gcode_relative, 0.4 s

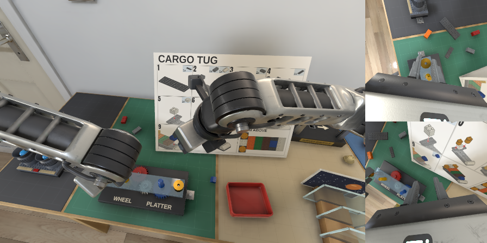R 352 -49 934, 36 21 -91, 50 -87 -1, 37. L 316 163 886, 33 42 -85, 78 -62 0, 24. Base. Camera 119 -8 1262, 67 -7 -74, -10 -100 0

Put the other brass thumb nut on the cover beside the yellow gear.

T2 G91 G1 X1.6 Y2.6 Z-19.3 A0.0 B0.0 C0.0 S14.5
